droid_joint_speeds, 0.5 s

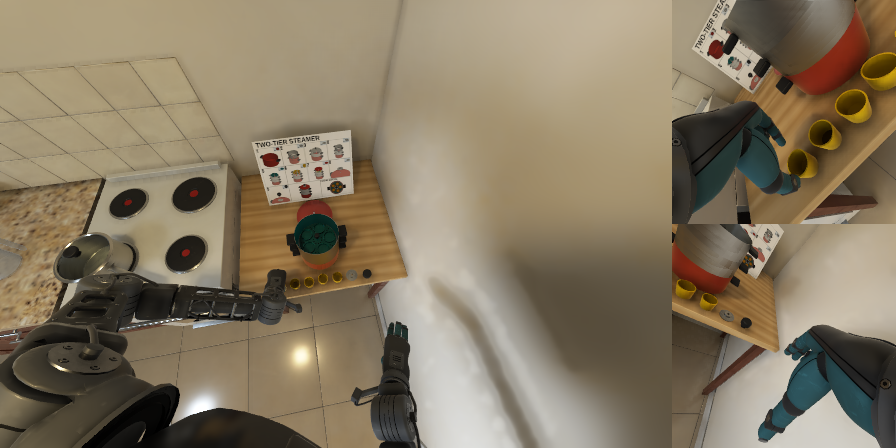R joints -44 15 -27 130 -38 -47 28, 267 -132 977, 16 -15 -98, 97 20 13, 96, tips 15 -12 123, 21 106 124, 4 106 125, -13 107 122. L joints 6 52 -71 107 -13 -78 100, 289 304 859, -10 22 -97, -90 -43 0, 30, tips 15 -15 124, 15 -77 125, 7 -44 74, -11 -40 66. Torso joints 675. Base. Head 25 63. Camera 217 27 1739, 41 19 -89, 43 -90 0

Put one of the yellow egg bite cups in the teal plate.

[0.00, 0.00, 0.00, 0.00, 0.00, 0.00, 0.00, 0.00, 0.000, 0.000, 0.000, 0.000, 0.000, 0.000, 0.000, 0.000, 0.000, 0.000, 0.000, 0.000, -0.01, -0.03, -0.01, -0.05, -0.02, 0.00, 0.00, 0.68, 0.000, 0.000, 0.000, 0.000, 0.000, 0.000, 0.000, 0.000, 0.000, 0.002, 0.000, 0.000, 0.000, 0.000, 0.000, 0.000, 0.00, 0.00]
